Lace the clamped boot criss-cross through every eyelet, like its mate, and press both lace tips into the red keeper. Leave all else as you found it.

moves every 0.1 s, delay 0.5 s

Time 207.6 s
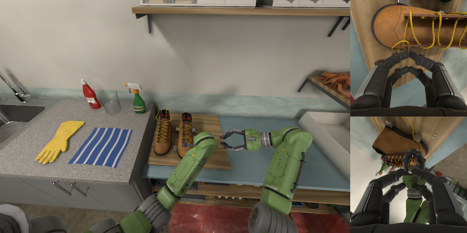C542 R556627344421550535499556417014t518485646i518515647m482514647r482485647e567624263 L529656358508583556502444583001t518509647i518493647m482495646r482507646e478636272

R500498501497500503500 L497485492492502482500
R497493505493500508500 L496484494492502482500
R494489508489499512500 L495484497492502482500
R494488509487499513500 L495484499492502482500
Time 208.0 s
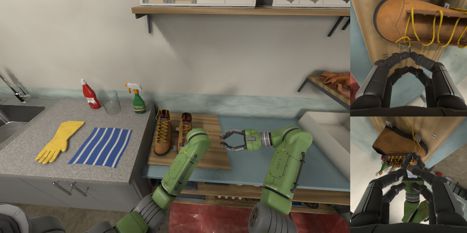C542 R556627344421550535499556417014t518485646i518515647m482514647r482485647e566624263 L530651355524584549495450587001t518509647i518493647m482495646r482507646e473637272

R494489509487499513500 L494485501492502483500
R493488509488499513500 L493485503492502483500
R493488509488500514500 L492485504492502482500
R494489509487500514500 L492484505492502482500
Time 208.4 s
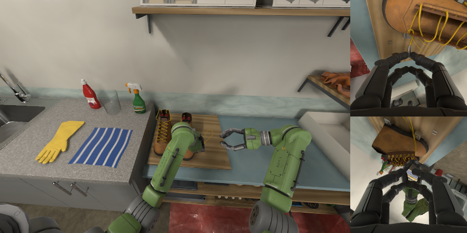C542 R554625346417546532495550413014t518485646i518515647m482515647r482485647e568621267 L529643352547579539486463592001t518509647i518493647m482495646r482507646e467637273

R494489508487499513500 L492485505492502482500i499510496
R494488508488499513500 L493485504492501482500
R494489508488500513500 L493485504492501482500
R493489508488500513500 L493484504493502482500
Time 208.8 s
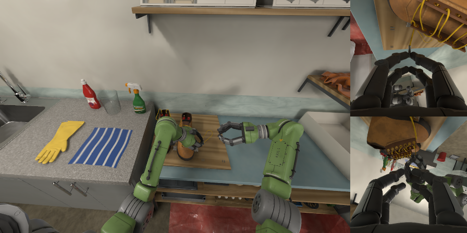C542 R551619350409534522488531406014t518485646i518515647m482515647r482485647e571616273 L526636353567568528481479596001t518509647i518493647m482495646r482507646e461637276

R492489508487500514500 L493485504493502482500
R491490508487499514500 L493486504492502482500
R489492507487499514500 L493486504492502482500
R486493506488500513500 L493486504493502482500
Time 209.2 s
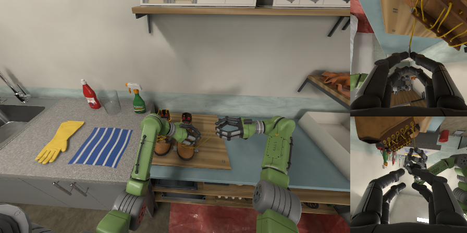C542 R547614354403519516485510402014t518485646i518515647m482515647r482485647e572613278 L523629355584551520479496598001t518509647i518492647m482495646r482507646e457636278

R483497503488500512500 L493486503493502482500
R481501501490500511500 L494485503492502482500
R480504499492500510500 L494485504492502482500
R480506498493500508500 L494485504492501482500
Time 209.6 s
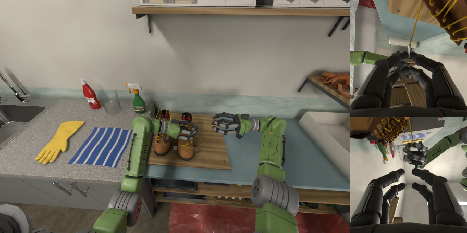C542 R543608358401502513487488402014t518485646i518515647m482515647r482485647e571612281 L520622357595529512483513598001t518509647i518492647m482495646r482507646e453636280

R480506497493500507500 L494486503492501482500
R481505497494499507500 L494486503493502482500
R486504497496499506500 L496489502495501486500
R494502498498500503500 L499495501
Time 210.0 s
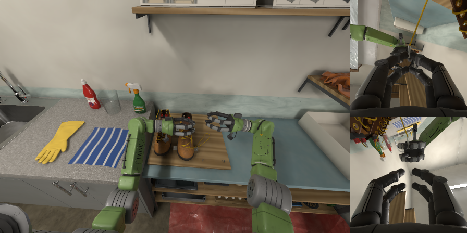C542 R535607360402487514491470405014t518485646i518515647m482515647r482485647e567616280 L517615359600504507492528596001t518509647i518492647m482495646r482507646e451637281

hold
L502500499500500500500
hold
R501501499 Li499510495
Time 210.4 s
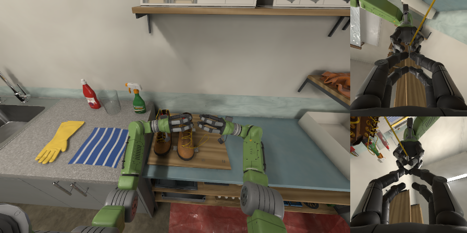C542 R526609359404478514496460408014t518485646i518515647m482515647r482485647e562619277 L514608361598479506503539592001t518509647i518492647m482495646r482507646e450637282

Li499510495
L501500498i499510496
L501500498i499510496
Li499510496
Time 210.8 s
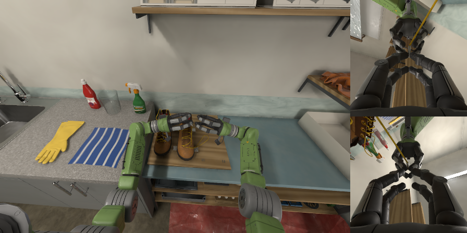C542 R526609359404477515496459409014t518485646i518515647m482515647r482485647e562619277 L513607361597477507504541591001t518509647i518492647m482495646r482507646e450637282

Li499510496
R498501499 Li499510496
R493503499 Li498510496
R489504498 Li498511496
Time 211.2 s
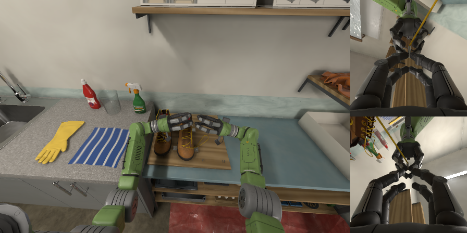C542 R525609359404477515496459409014t518485646i518515647m482515647r482485647e562619277 L513607361597477507504541591001t518509647i518492647m482495646r482507646e451637281

R488505498 Li498511496
R491503499 Li498511495
R497502499 Li498510495
Li498510495
Li498510496
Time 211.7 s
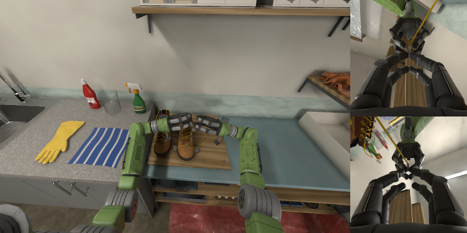C542 R523610359404477515496459409014t518485646i518515647m482515647r482485647e561620276 L513607361597477507504541591001t518509647i518492647m482495646r482507646e450637281

Li498510496
Rt500505500i500495500m500495500r500505500 Li498510496
Li498510495
Ri500495500m500495500r500506500 Li498510495
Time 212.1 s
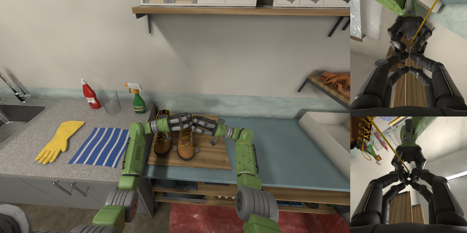C542 R520611359404477515496459409014t518485646i518515647m482515647r482485647e560621276 L513607361597477507504541591001t518509647i518492647m482495646r482507646e451637281

Rt500505500i500495500m500495500r500506500 Li498510496
Ri500495500m500495500r500506500 Li498510496
Rt500501500i500499500m500497500r500503500 Li498510496
Rt500505498i500492497m500493497r500507497 Lt500492496i498510496
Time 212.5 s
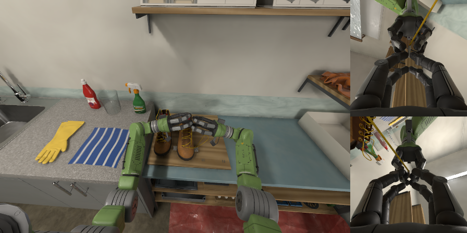C542 R520611359404477515496459409009t518487646i518513647m482513647r482487647e560621276 L513607361597477507504541591001t518509647i518492647m482495646r482507646e451637281

Rt500507497i500488495m500490495r500510495 Li498510496
Li498510496
Rt500507497m500491496 Li498511496
Li498511496
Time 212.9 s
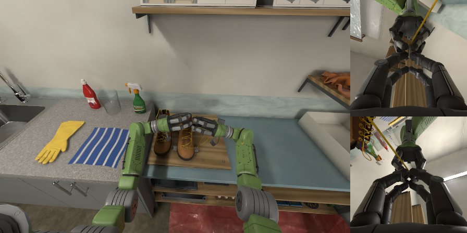C542 R520611359404477515496459409002t518491647i518510648m482507647r482493647e560621276 L513607361597477507504541591001t518509647i518492647m482495646r482507646e450637281

Li498511496
Li498510496
Lt500496498i499505498m500504498r500496498
Lt500499500i500501500m500501500r500499500
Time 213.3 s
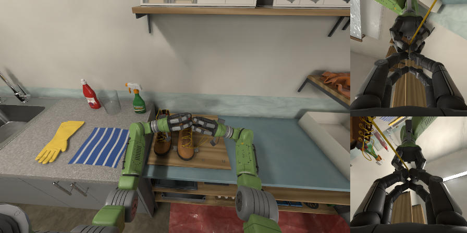C542 R520611359404477515496459409001t518492647i518509647m482506646r482494646e560621276 L513607361597477507504540591001t518509646i518492647m482495646r482507646e451637281

Lt500501500i500499500m500499500r500501500
Lt500501500i500498500m500498500r500502500
Lt500502500i500498500m500498500r500502500
Lt500502500i500497500m500497500r500503500
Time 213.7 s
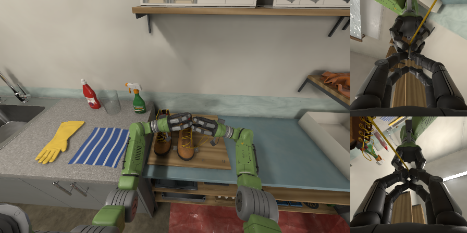C542 R520611359404477515496459409001t518492647i518509647m482506646r482494646e560621276 L513607361597477507504540591001t518509646i518492647m482495646r482507646e451637281

Lt500505499i500494499m500493500r500505500
Lt500503499i500495499r500505500
Lt500502500
Li500499500r500502501
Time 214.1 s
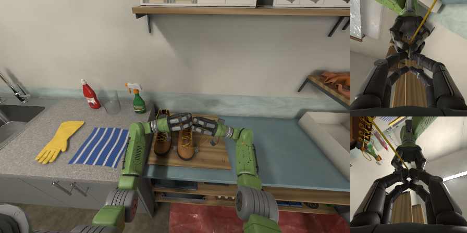C542 R520611359404477515496459409001t518492647i518509647m482506646r482494646e560621276 L513607361597477507504541591005t518511647i518490647m482493646r482509646e451637281

hold
hold
R507490500500502499500t500511495i500484492m500486493r500514493 L491503498m500499500
R514478501499504498500t500515493i500477488m500479489r500521489 L481507496501500501500
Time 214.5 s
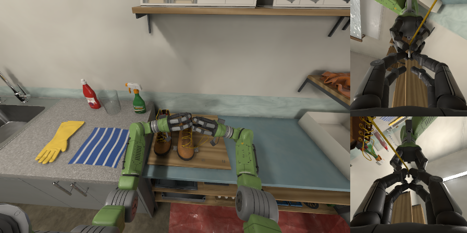C542 R520611359404477515496459409001t518492647i518508647m482506646r482494646e560621276 L513607361597477507504541591014t518515646i518485647m482486646r482514646e451637281

R521467502499506496500 L476509494506500505500
R525461502499508495500t500515493i500477488r500521489 L475510493511499509500
R527458503499509496500e507484496 L477510492513499511500e492500501
R528457503499508496500 L480511492514499513500e489501501
R527457503499508495500 L481510493515499513500
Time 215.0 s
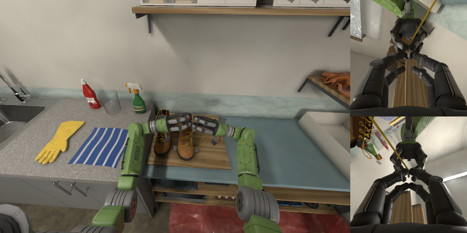C542 R522607360404478518493459409000t518492647i518508647m482506646r482495646e560620275 L509608360597477507503540592014t518515647i518485647m482485646r482515647e449638280

R527457503499509495500 L481510493515499513500
R527457503500509496500 L481509492515499513500
R527458503500508496500 L481509492515499514500
R527457503499508495500 L481510492515499514500
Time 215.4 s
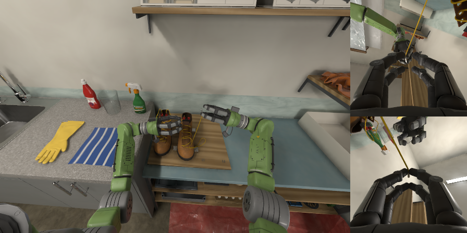C542 R533589362405486529479458412000t518492647i518508647m482505646r482495646e564614273 L499613358599491506497523597014t518515647i518485647m482485646r482515647e445638280

R527457503499509495500e511474506 L481511492514499513500e495500498
R527458503499509496500e511474506 L481510492514499513500
R527458503499509496500e511472507 L481509492515499513500e495500497
R527458503499509495500 L482510491515499513500
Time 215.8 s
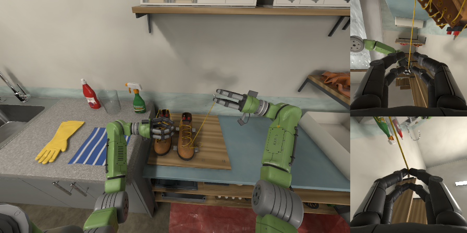C542 R545571364409493541465459416000t518492647i518508647m482505646r482495646e570606275 L490617355599508508492500600014t518515647i518485647m482485646r482515647e442638279

R527458503499509495500 L482510491515499513500
R527457503499509495500 L481510492515499513500
R526458503499509495500 L482510492514499513500
R527457503499510496500 L482510492514499513500
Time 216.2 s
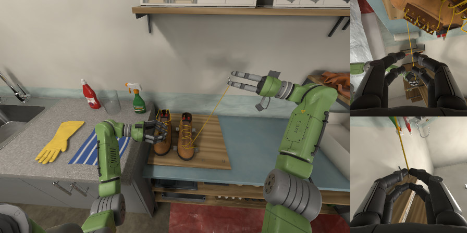C542 R556553366415500552452461421000t518492647i518508647m482505646r482495646e576595278 L481623352596525513493476597014t518515647i518485647m482485646r482515647e440639276

R527459503499510496500 L484509492513499512500
R525461503500509495500 L491506495508500508500
R522464503500508496500 L498502498
R519471502499506497500
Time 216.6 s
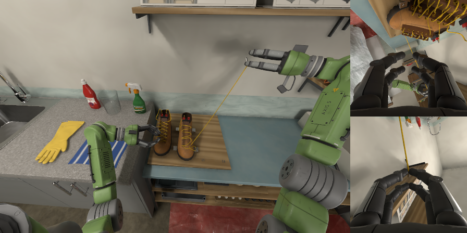C542 R567535368422508562440464429000t518492647i518508647m482505646r482495646e583580281 L472627350590538523497455589014t518515647i518485647m482485646r482515647e438641272

R515479502499505498500
R512483501500504498500
R510485500501503499500
R509488500500503499500
